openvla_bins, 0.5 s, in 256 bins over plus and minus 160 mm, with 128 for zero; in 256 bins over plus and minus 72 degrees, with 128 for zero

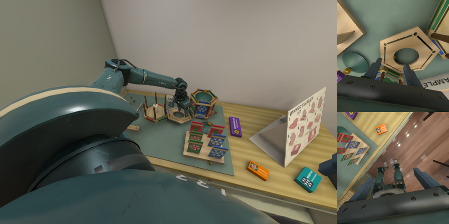R 307 124 154, 0 72 69, 67 52 -54, 110. L 96 2 734, 17 69 71, -53 -54 66, 60. Base. Head 48 44. Camera 594, 0 -72 -69

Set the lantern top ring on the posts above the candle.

128 128 128 128 128 128 255 107 128 114 114 174 196 139 128 128 128 128 128
